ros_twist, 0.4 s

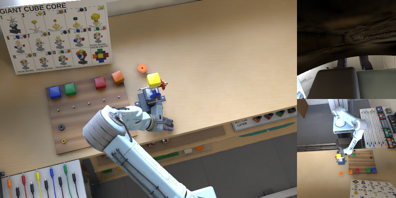R 460 -52 15, -23 -80 -56, 96 -28 0, 24. Base. Camera 82 234 1336, 36 -16 -92, -28 -96 6

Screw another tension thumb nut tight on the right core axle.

twist: {linear: {x: 0.000, y: 0.000, z: 0.020}, angular: {x: 0.00, y: 0.00, z: 0.00}}
gripper: {position: 0.011}
cmd_vel: {linear: {x: 0.000, y: 0.000}, angular: {z: 0.000}}
